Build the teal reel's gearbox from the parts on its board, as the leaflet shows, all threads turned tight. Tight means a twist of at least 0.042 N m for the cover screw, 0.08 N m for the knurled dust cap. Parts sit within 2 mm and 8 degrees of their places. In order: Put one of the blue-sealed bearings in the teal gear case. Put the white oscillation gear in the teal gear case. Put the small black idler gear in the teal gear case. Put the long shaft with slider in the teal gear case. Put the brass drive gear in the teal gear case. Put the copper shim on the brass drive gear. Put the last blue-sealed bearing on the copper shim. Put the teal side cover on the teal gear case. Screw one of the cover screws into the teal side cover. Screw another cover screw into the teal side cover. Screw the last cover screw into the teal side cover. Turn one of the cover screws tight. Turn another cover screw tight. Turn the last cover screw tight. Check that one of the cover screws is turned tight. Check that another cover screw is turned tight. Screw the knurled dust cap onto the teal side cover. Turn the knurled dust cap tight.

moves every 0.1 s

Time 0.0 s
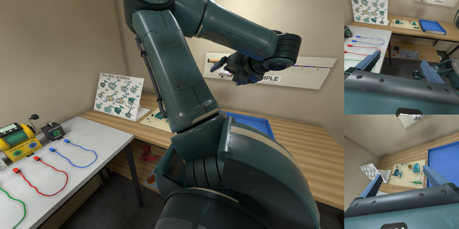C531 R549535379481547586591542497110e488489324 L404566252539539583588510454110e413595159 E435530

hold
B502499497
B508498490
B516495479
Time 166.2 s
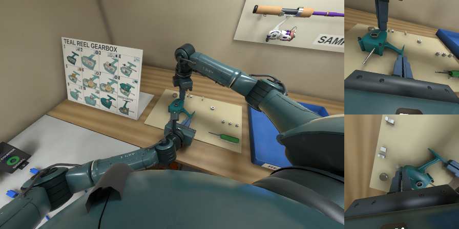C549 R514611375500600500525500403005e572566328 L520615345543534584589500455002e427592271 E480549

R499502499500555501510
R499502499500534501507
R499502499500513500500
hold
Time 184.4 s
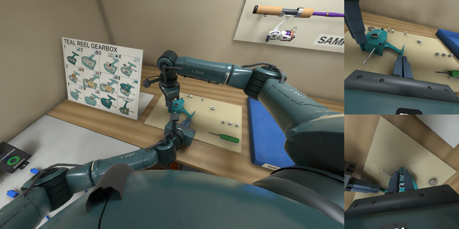C549 R498611360500600500450500587013e568557332 L520615345543534584589500455002e427592271 E480549

R501501501500442499500
R501501501500442499500
R501501501500441500500
R501501501500442500500
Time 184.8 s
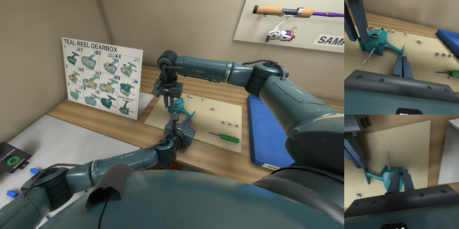C549 R499611360500600499402500518012e568555332 L520615345543534584589500455002e427592271 E480549

R500501501500442500500
R500501501500442500500
R500501500500441500500
R500501500500445500496
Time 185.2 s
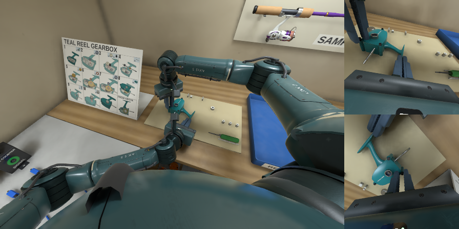C548 R499611360500600499422500438011e568553333 L520615345543534584589500455002e427592271 E480549

R499501500500465500500
R500501500500487500497
hold
hold
hold
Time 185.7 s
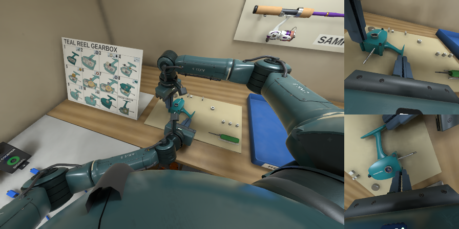C549 R498611360500600499437499423005e569553333 L520615345543534584589500455002e427592271 E480549

R500501501500525500500
R500501501500549500500
R500501501501559500500
R500501501501559500500
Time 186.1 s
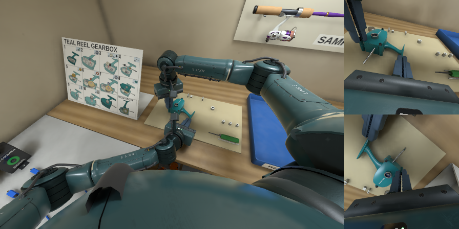C548 R498611360500600500405500468005e568554333 L520615345543534584589500455002e427592271 E480549

R500501501500559500500
R500501501500560500500
R501501501500560500500
R501501501501560500500
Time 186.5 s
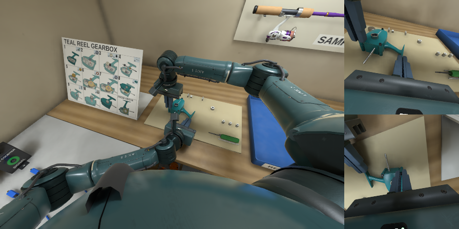C548 R498611360500600499414500551005e568556332 L520615345543534584589500455002e427592271 E480549

R501501501501560500500
R501501500500559500500
R501501500500559500500
R501501500500559500500
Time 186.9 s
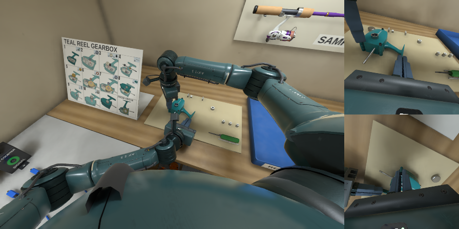C549 R498611360500600500483500598005e568558332 L520615345543534584589500455002e427592271 E480549

R501501500500560500500
R501502500500559500500
R500502500500558500500
R500502499500558500500
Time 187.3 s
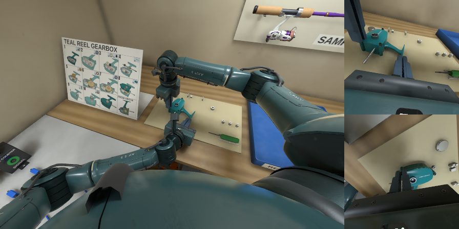C549 R498611360500600500555500583005e567560331 L520615345543534584589500455002e427592271 E480549

R500502499500559500500
R500502499500559500500
R500502499500558500500
R500502499500558500500
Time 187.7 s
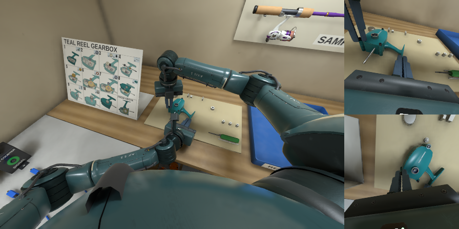C549 R498611360500600500599500511005e567563330 L520615345543534584589500455002e427592271 E480549

R500502499500558500500
R500502499500558500500
R499502499500559500500
R499502499500559500500
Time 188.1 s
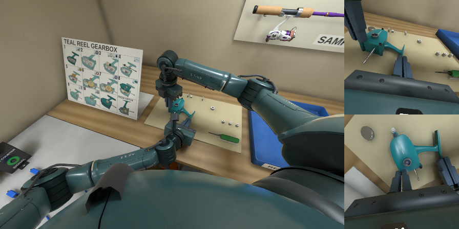C549 R499611360500600500574500432005e566566329 L520615345543534584589500455002e427592271 E480549

R499502499500558500500
R499502499500554500510
R499502499500534501507
R499502499500513501500
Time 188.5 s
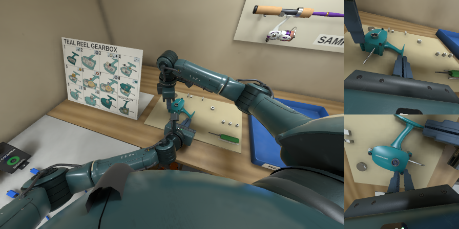C549 R499611360500600500502500400013e565570328 L520615345543534584589500455002e427592271 E480549

R500502499500502500500
hold
hold
R500502500500475500500
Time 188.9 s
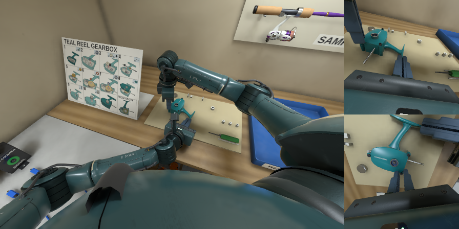C549 R498611360500600500501500400012e565570328 L520615345543534584589500455002e427592271 E480549

R500502500500451500500
R501502501500441500500
R501502501500441500500
R501502502500441499500
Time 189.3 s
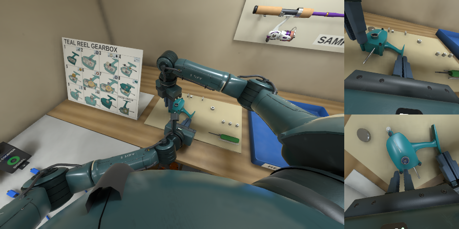C548 R498611360500600499575500434013e566566329 L520615345543534584589500455002e427592272 E480549

R501502502500440500500
R501502502500440500500
R501502501501440500500
R500502501500441500500
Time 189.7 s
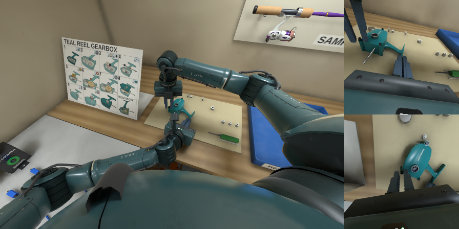C548 R498611360500600500600500504012e567563330 L520615345543534584589500455002e427592271 E480549

R501502501500441500500
R501502501500440500500
R499502501500440500500
R499502501500440500500
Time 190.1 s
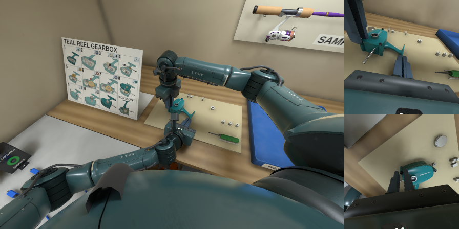C548 R499611360501600500553500585012e567560331 L520615345543534584589500455002e427592271 E480549

R499502500500440501500
R499502500499441501500
R499502500500441500500
R500502501500440500500
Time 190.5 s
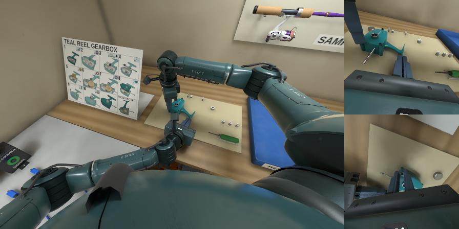C548 R498611360500600500470500596013e568557332 L520615345543534584589500455002e427592271 E480549

R501502501500440500500
R502502502500440500500
R502502502500441500500
R501502502500441500500
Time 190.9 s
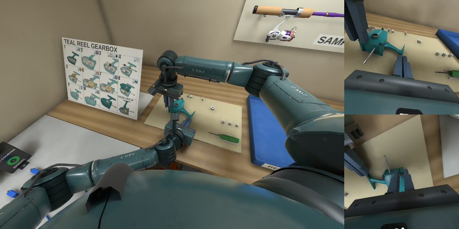C548 R499611360500600499408500539013e568555332 L520615345543534584589500455002e427592272 E480549

R500502502501441500500
R500502501501441500500
R500502501500440500500
R501502502500441500500
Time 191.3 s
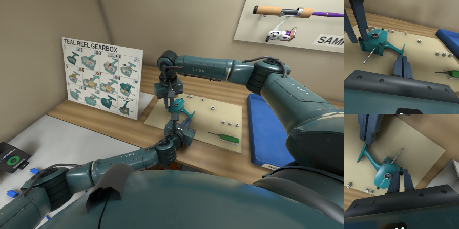C548 R498611360500600499411500455012e568553333 L520615345543534584589500455002e427592272 E480549

R501502502500445500496
R500502501500465500500
R499502500500486500500
R499502500501497500497
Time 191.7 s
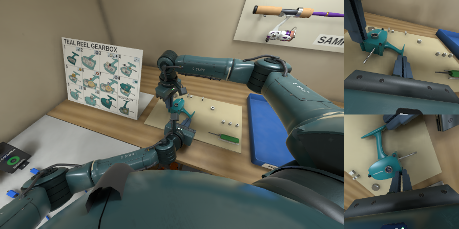C548 R499611360500600499437500422006e568552333 L520615345543534584589500455002e427592271 E480549

hold
hold
R499502500500500500504
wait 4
R499502500500524500500
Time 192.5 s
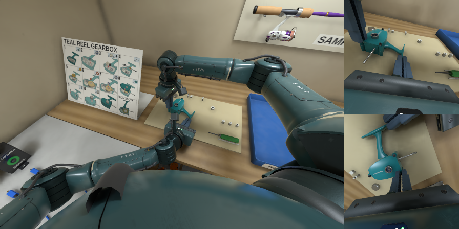C548 R499611360500600500437500422006e568552333 L520615345543534584589500455002e427592271 E480549

R499502500500548500500
R499502501500558501500
R500502501500559501500
R500502501500559500500
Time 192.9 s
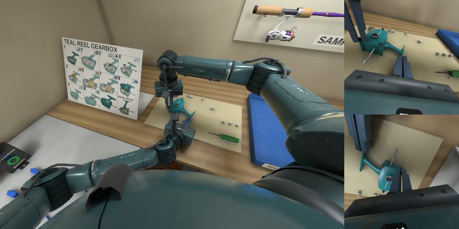C548 R498611360500600499400500498005e568554333 L520615345543534584589500455002e427592272 E480549

R500502501500559500500
R500502501501559500500
R500502501501559500500
R500503500500560500500
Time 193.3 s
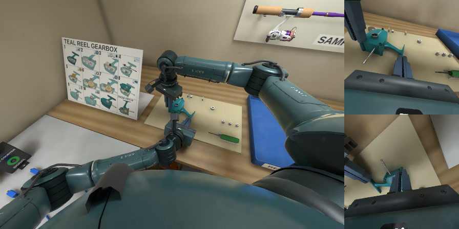C548 R498611360500600500433500575005e568556332 L520615345543534584589500455002e427592271 E480549

R501503500500560500500
R501503500500559500500
R501503500500559500500
R501503500500559500500
